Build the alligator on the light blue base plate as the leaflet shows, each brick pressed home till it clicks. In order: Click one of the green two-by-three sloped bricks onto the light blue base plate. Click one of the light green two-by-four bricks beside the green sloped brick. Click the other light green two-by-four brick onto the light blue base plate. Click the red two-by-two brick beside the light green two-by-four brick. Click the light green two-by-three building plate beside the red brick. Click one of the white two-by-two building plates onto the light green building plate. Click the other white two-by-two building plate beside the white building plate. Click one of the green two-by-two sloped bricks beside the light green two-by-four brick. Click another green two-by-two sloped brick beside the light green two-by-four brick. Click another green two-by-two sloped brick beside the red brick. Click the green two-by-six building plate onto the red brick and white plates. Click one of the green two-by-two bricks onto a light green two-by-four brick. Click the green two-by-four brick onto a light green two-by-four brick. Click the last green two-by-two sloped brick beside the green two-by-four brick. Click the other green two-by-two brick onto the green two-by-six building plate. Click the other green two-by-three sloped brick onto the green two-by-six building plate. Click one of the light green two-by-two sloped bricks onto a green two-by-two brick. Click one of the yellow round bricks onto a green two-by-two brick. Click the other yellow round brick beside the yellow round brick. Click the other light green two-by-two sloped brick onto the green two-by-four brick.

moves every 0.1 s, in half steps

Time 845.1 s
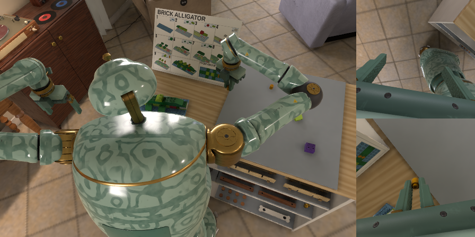C555 R530690415501600500570499428014e583650370 L370668382500600500600500495110e332609320

R392500501501472503500
R392500501500472500500
R391500503500472500500
R393498504501472503500
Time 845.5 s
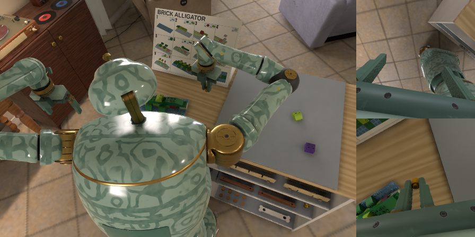C555 R507690416502600500583499445014e570649386 L370668382500600500600500495110e332609320

R394498502501472503500
R394500502500472500500
R397504502500472500500
R404508502502474501500
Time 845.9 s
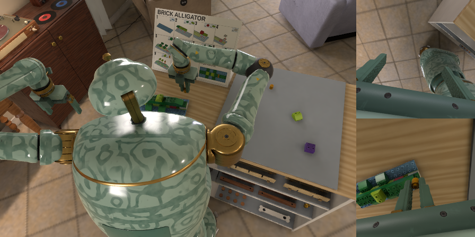C555 R484690417502600500593498463014e552648399 L370668382500600500600500495110e332609320

R420512503501478503500
R437518503501482503500
R463524501502490501500
R483526500502496501500
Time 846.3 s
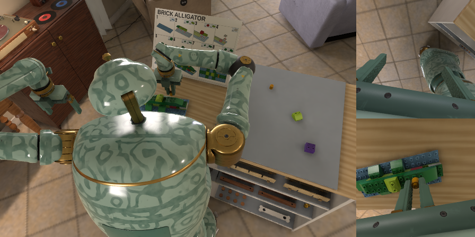C555 R471694417501600500597499476014e540650403 L370668382500600500600500495110e332609320

R496516499
hold
hold
hold
R500506500
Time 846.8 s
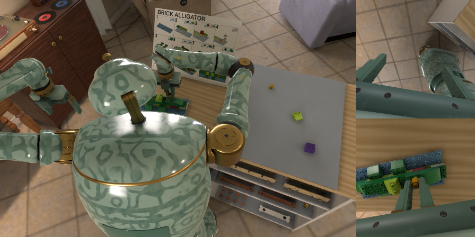C555 R470696417500600501597500477014e540651403 L370668382501600500600499495110e332609320

R503512499
R503512499
hold
R499502497
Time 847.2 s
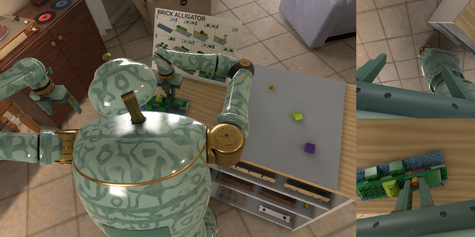C555 R470699417500600500597500477014e540653403 L370668382501600500600499495110e332609320

hold
R498502499
R498504499
R498506499
R501508498
R501512498
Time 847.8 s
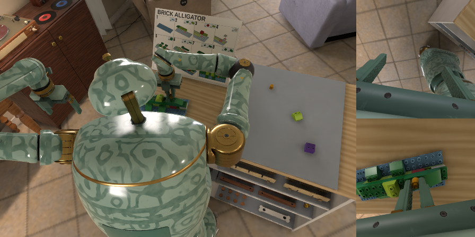C555 R470699417500600501597500477014e540653403 L370668382501600500600499495110e332609320

R501516498
R501518498498500499500
hold
hold
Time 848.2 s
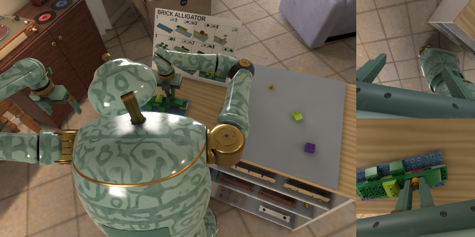C555 R470699417500600501597500476014e540653403 L370668382501600500600499495110e332609320

R499506497
R499498497
R499496497
hold
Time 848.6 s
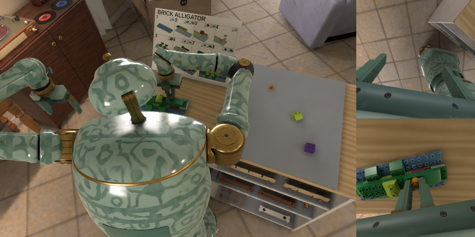C555 R470698417501600500597499476014e540653403 L370668382501600500600499495110e332609320

hold
R500502500
hold
R499502497
